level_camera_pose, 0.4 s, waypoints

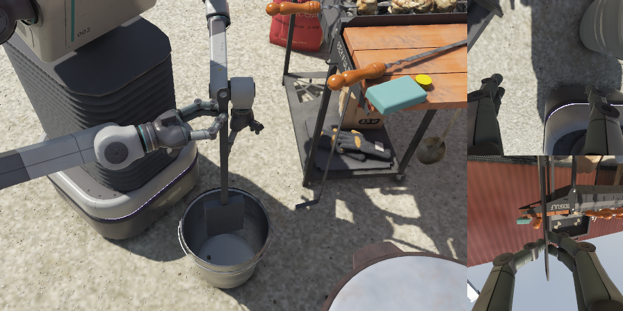R -24 643 633, 92 0 40, -40 0 92, 0, tips 0 -6 142, 12 8 145, -12 8 145. L 30 1070 926, 0 100 0, -66 0 -75, 126, tips 0 75 145, 12 -74 147, -12 -74 147. Camera 1378, 0 78 63, 100 0 0
R494661408592500540460500592000t500500500i500500500m500500500 L507768482500600500434500425126t500500500i500500500m500500500

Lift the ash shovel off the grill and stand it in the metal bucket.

R494702408592500540460500592000t500517492i500476485m500476486 L507768481500600500434500425126
